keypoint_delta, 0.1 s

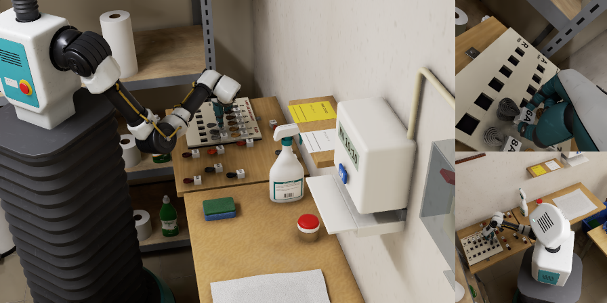R -87 1210 1882, -2 100 4, -20 -5 98, 9, tips 15 29 125, 15 60 126, 7 44 65, -10 41 58, -21 41 53. Base. Camera 2092, -3 58 81, 100 5 0

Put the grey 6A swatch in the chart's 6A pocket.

R502509538500500509505501492t502515496i502485495m500500498r500500500l500501499
